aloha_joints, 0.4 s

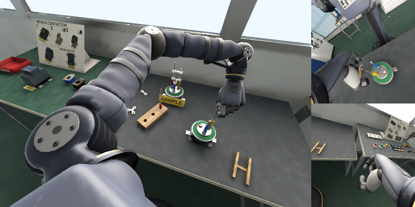R joints 26 132 -48 131 135 -19 -6, 360 -399 241, 0 26 -97, 100 0 0, 11, tips 17 28 106, 18 66 108, 6 43 74, -10 40 66, -21 39 59. L joints 99 32 -106 74 136 -91 -106, 514 154 195, 0 0 -100, 80 60 0, 10, tips 18 -28 106, 18 -64 108, 7 -44 66, -10 -42 57, -22 -41 52. Torso joints 674. Base. Head 50 47. Camera 102 61 606, 44 52 -73, 76 -65 0
[1.727, 0.562, -1.854, 1.288, 2.378, -1.588, -1.852, 0.11, 0.018, -0.028, 0.106, 0.018, -0.064, 0.108, 0.007, -0.044, 0.066, -0.010, -0.042, 0.057, -0.022, -0.041, 0.052, 0.449, 2.299, -0.833, 2.279, 2.355, -0.338, -0.108, 0.12, 0.017, 0.028, 0.106, 0.018, 0.066, 0.108, 0.006, 0.043, 0.074, -0.010, 0.040, 0.066, -0.021, 0.039, 0.059, 0.674, 0.000, 0.000, 0.000, 0.865, 0.818]

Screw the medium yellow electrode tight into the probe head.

[1.798, 0.763, -1.925, 1.531, 2.381, -1.149, -1.296, 0.14, 0.018, -0.027, 0.106, 0.017, -0.067, 0.107, 0.007, -0.044, 0.074, -0.010, -0.041, 0.064, -0.022, -0.039, 0.058, 0.450, 2.300, -0.830, 2.277, 2.356, -0.341, -0.107, 0.11, 0.017, 0.029, 0.106, 0.018, 0.066, 0.108, 0.006, 0.043, 0.074, -0.010, 0.040, 0.065, -0.021, 0.039, 0.059, 0.673, 0.000, 0.000, 0.000, 0.865, 0.818]
